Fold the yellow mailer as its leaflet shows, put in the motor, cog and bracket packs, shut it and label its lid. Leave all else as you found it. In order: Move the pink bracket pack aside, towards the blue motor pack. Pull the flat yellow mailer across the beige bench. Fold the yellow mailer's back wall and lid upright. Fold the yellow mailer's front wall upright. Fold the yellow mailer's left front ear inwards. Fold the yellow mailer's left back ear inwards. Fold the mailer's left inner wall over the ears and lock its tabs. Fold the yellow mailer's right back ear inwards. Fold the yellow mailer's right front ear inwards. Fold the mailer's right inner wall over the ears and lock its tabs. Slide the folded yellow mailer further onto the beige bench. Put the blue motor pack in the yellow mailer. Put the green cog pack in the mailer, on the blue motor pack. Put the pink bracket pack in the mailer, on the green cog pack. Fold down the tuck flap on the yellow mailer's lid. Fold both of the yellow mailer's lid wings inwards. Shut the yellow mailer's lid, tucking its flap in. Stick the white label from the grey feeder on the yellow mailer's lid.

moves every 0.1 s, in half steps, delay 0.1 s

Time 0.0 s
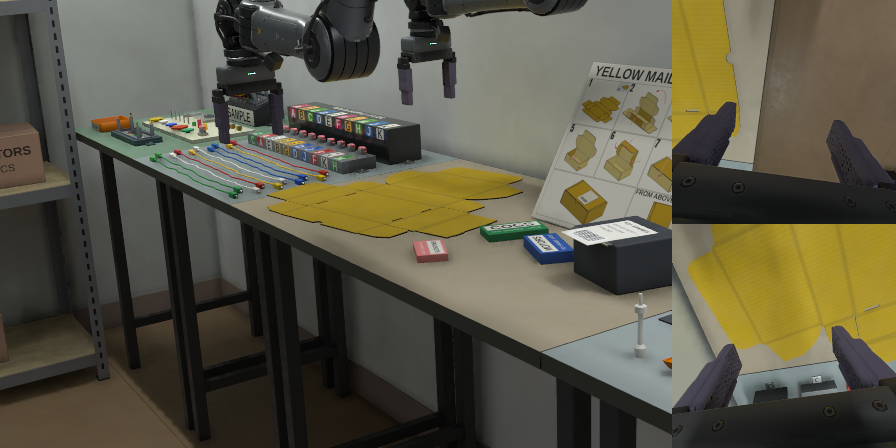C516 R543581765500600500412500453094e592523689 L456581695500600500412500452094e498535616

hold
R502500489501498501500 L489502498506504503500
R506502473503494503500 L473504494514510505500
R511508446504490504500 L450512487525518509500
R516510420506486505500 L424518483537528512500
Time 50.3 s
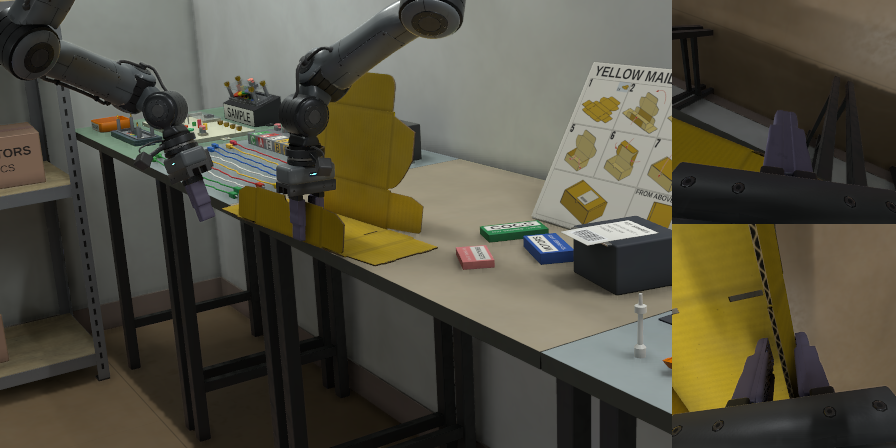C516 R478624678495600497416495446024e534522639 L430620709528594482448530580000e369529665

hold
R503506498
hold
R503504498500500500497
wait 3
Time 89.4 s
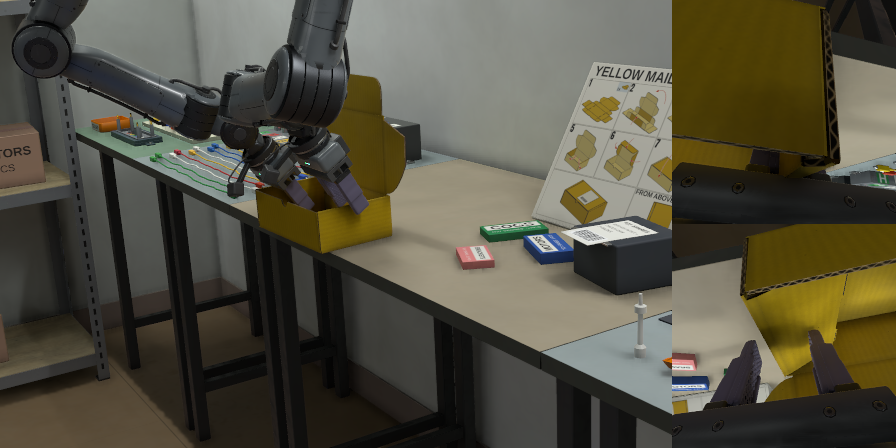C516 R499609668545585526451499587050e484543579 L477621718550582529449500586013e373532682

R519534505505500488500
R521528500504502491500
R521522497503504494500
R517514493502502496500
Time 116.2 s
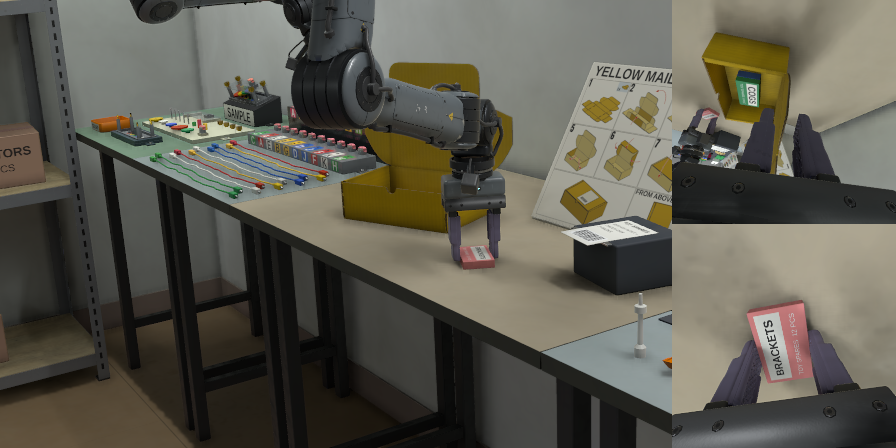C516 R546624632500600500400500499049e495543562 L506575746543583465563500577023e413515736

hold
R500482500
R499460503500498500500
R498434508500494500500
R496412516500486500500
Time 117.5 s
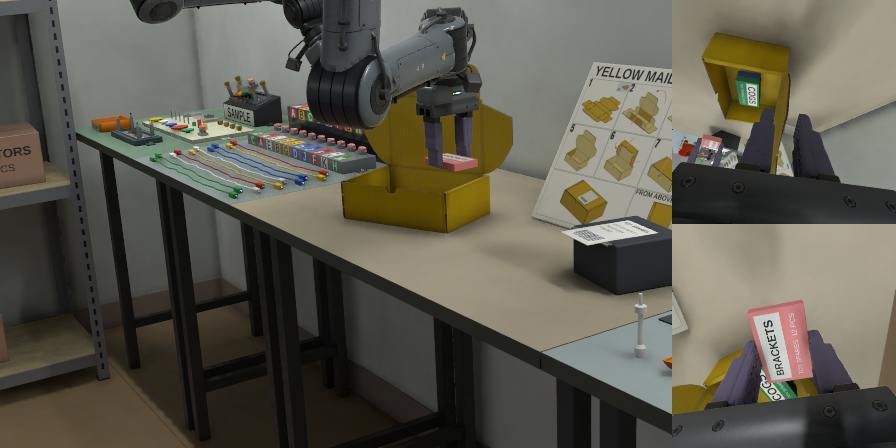C516 R541591662500600499415500448049e499546584 L506575746543583465563500577023e413515736

R480514609503466501500
R480526604501470502500
R477540592500478500500
R479554575500486500500
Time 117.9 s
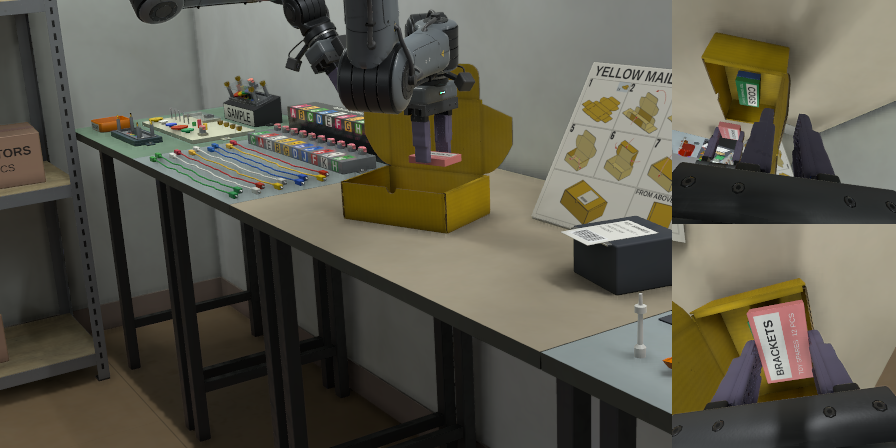C516 R536595689500600499433500426049e509545602 L506575746543583465563500577023e413515736

R485566546
R491568524503500501500
R495560507
R500546500
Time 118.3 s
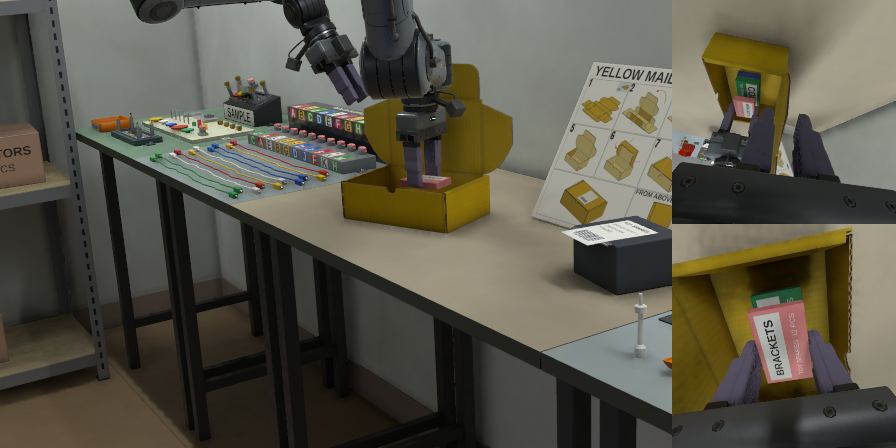C516 R533607698500600499437500423049e517542611 L506575746543583465563500577023e413515736

R500528500
R500514500500500500513
R500506500500500500500
hold
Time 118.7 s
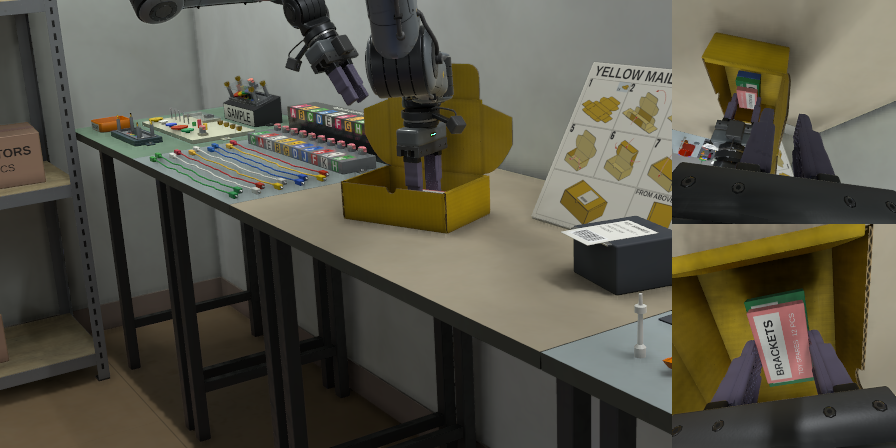C516 R533615698500600499437500423049e519542612 L506575746543583465563500577023e413515736

hold
hold
hold
R500496500
R500482500
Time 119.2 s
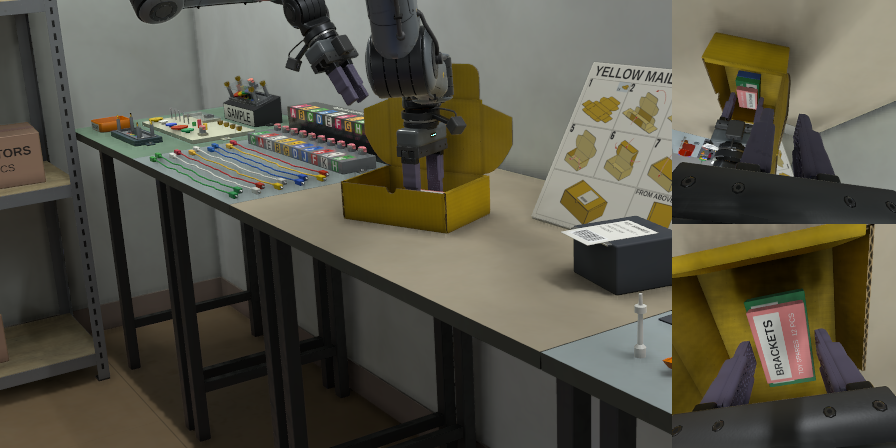C516 R533615698500600500437500423062e519542612 L506575746543583465563500577023e413515736

R499472498
R499480498
Re511496507
Re522492515
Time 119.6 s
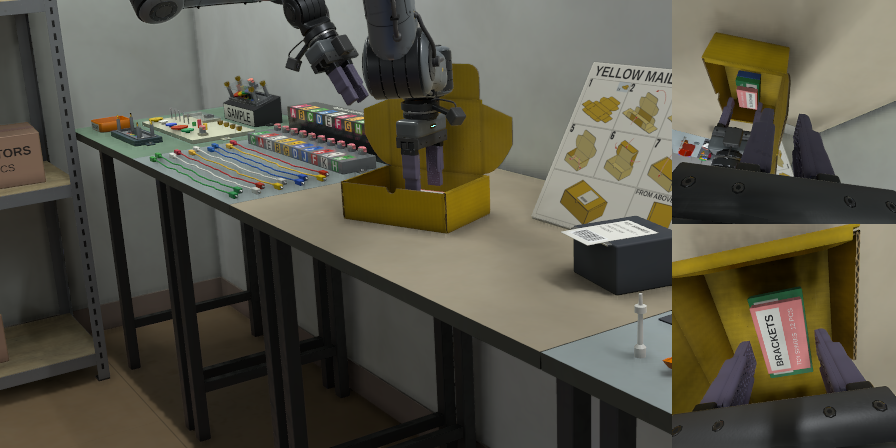C516 R533610698500600500437500423062e518542611 L506575746543583465563500577023e413515736

R503498501e525490515
Re523490516
Re527488519
Re530486520
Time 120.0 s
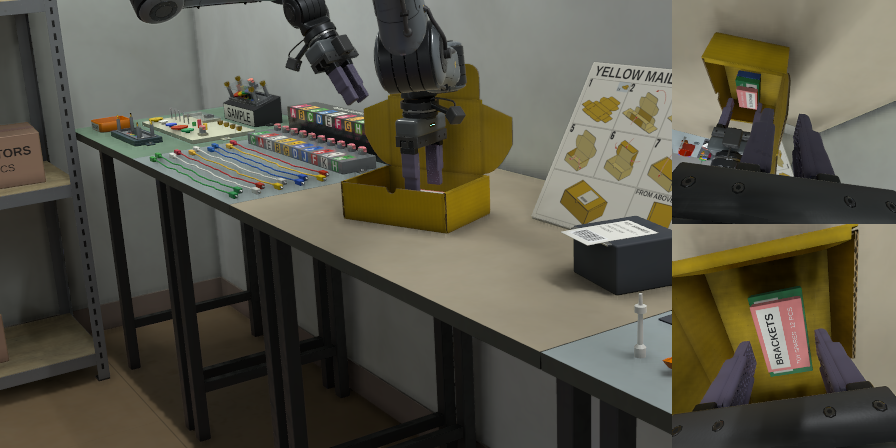C516 R532610698500600500437500423062e523540614 L506575746543583465563500577023e413515736

R501500502e532484519
Re534482519
Re537480520
Re540478521
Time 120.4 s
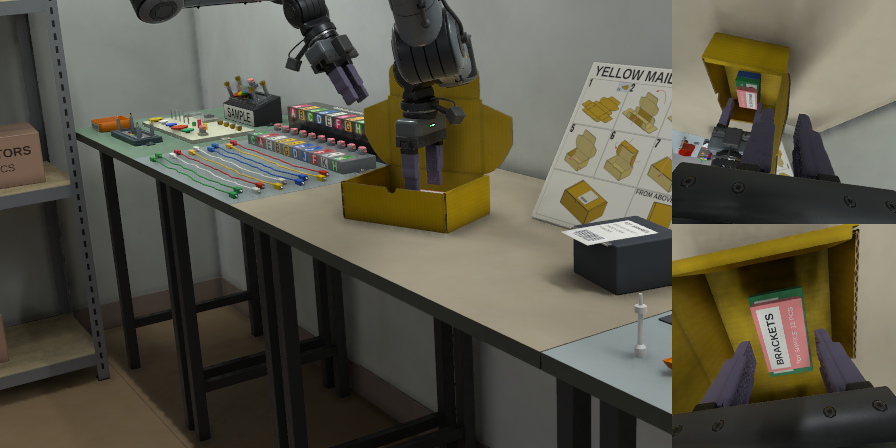C516 R532610698500600500437500423062e530537618 L506575746543583465563500577023e413515736

Re542476520
Re542474520
Re540470521
Re539468519
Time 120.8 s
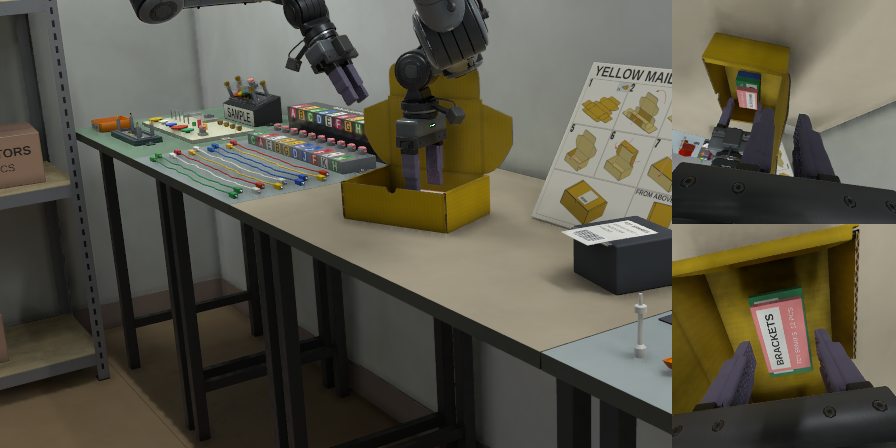C516 R532610698500600500437500423062e539531623 L506575746543583465563500577023e413515736

Re536468518
Re534468519
Re533466520
Re531464521
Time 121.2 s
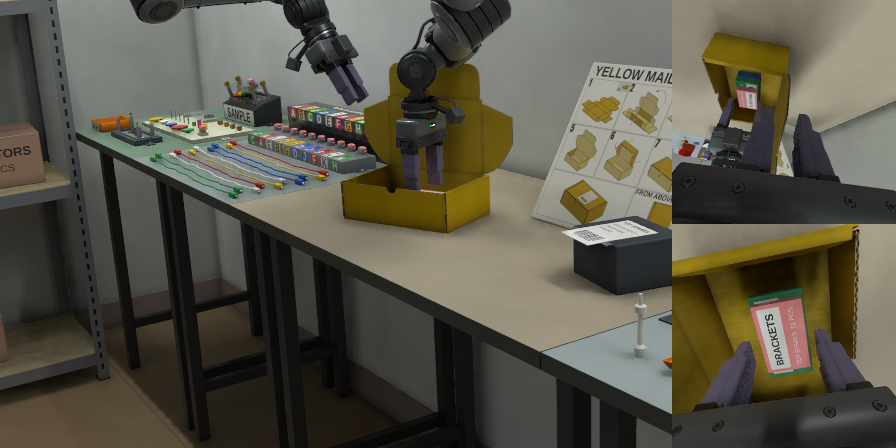C516 R532610698500600500437500423062e547524627 L506575746543583465563500577023e413515736

Re529462522
Re525460523
Re523458524
Re520458526
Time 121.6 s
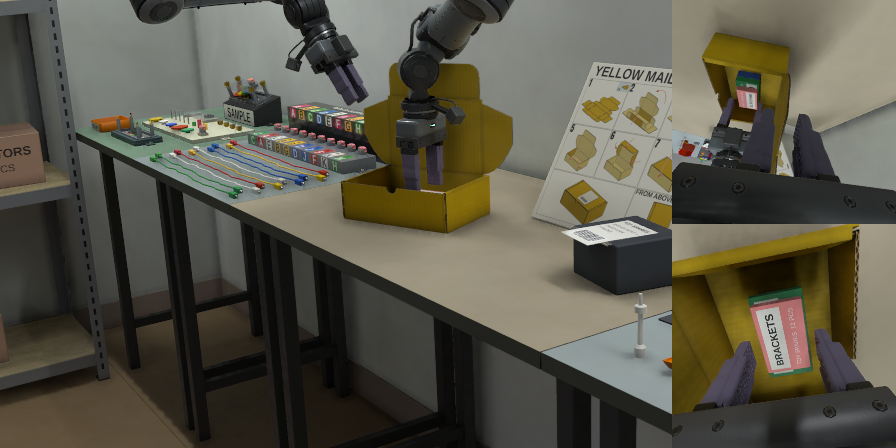C516 R532610698500600500436500423062e554516632 L506575746543583465563500577023e413515736

R501484497501500502497e525460515
R504446491502500503500e540462493
R512416481505500509500e561468462
R521406472516500519497e584474421
